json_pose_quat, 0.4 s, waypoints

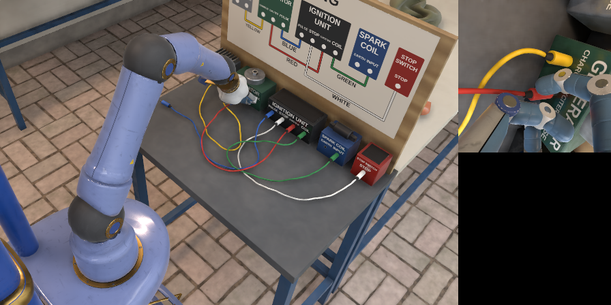R 648 133 26, 55 18 -81, 83 -16 53, 19, tips 0 28 101, 12 3 132, -12 3 132. Base. Camera -163 -535 910, 52 44 -73, 69 -72 5
{"arm": {"position": [0.648, 0.133, 0.026], "rotation": [0.123, 0.710, 0.635, 0.280], "gripper": 0.019, "thumb": [0.000, 0.028, 0.101], "index": [0.012, 0.003, 0.132], "middle": [-0.012, 0.003, 0.132]}, "base": [0.000, 0.000, 0.000]}

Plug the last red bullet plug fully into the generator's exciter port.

{"arm": {"position": [0.647, 0.133, 0.026], "rotation": [0.123, 0.710, 0.635, 0.279], "gripper": 0.035, "index": [0.024, 0.012, 0.138], "middle": [-0.023, 0.012, 0.138]}}
